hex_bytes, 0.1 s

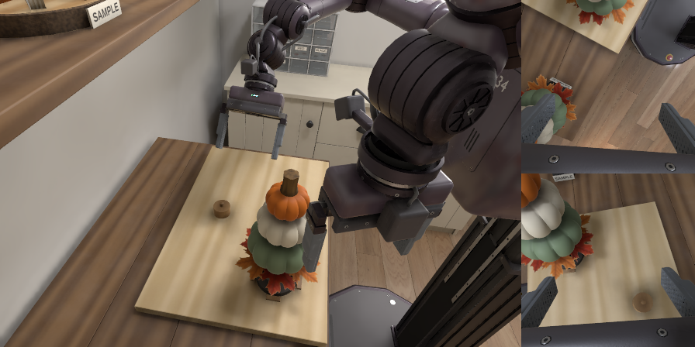R -10 399 539, -16 77 -62, -97 0 26, 110. L 130 309 223, 0 100 0, 97 0 22, 110. Camera 649, 3 66 75, 100 -5 0

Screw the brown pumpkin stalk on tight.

done
